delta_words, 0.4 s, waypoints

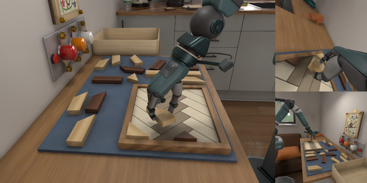R 55 310 452, -3 99 13, -88 4 -48, 22, tips 15 21 124, 15 71 125, 6 45 64. Base. Camera 382, -1 48 88, 100 2 0

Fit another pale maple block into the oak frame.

R right 12 up 14 near 4 tipnear 9 cw 24 tipright 15 close 15t501507498i501493499m500500500 B500500500
